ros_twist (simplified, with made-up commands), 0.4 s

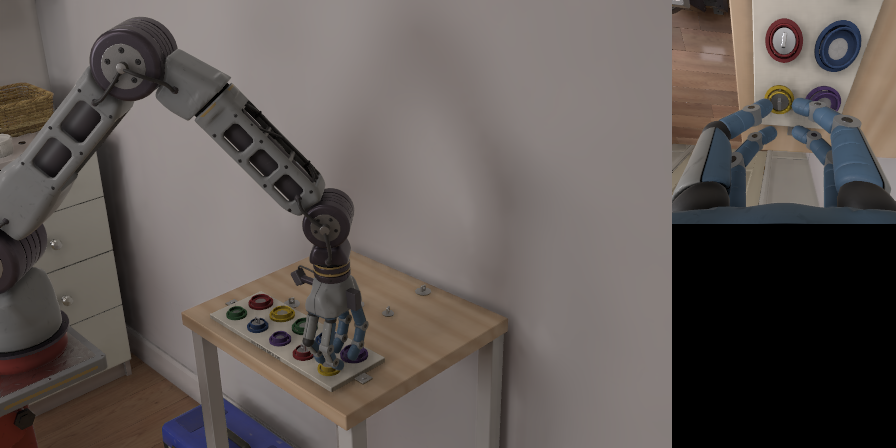R 672 -426 845, 1 0 -100, 99 12 1, 21, tips 19 -20 147, 18 17 147, -18 17 147, -18 -17 147. Base. Camera -122 -1353 1634, 60 69 -41, 74 -67 -5

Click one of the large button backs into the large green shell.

twist: {linear: {x: 0.138, y: 0.102, z: 0.049}, angular: {x: 0.01, y: 0.00, z: -0.32}}
gripper: {position: 0.011}
thumb: {thumb_x: 0.000, thumb_y: 0.016, thumb_z: -0.004}
index: {index_x: 0.000, index_y: -0.021, index_z: -0.008}
middle: {middle_x: 0.000, middle_y: -0.023, middle_z: -0.009}
ring: {ring_x: 0.000, ring_y: 0.020, ring_z: -0.009}
cmd_vel: {linear: {x: 0.000, y: 0.000}, angular: {z: 0.000}}
